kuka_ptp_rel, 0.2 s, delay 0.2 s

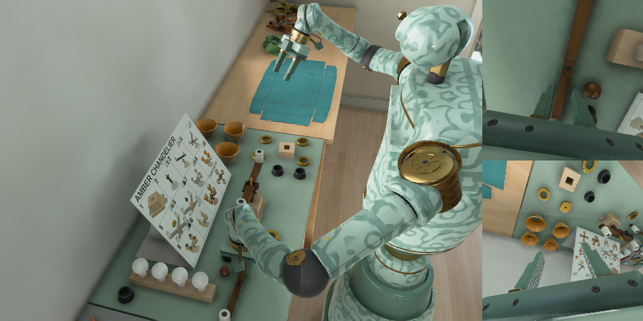R joints 43 59 -9 107 124 -122 27, 482 -366 324, 35 33 -88, -68 73 1, 62. L joints 72 47 -96 94 94 -81 -17, 457 260 35, 0 0 -100, 100 -3 0, 29. Torso joints 358. Base. Camera 247 920 1047, 22 -72 -66, -96 -27 -3

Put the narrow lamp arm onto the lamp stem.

L: PTP_REL {A1 -0.25, A2 -0.22, A3 -0.04, A4 -0.35, A5 -0.26, A6 0.31, A7 -0.13}
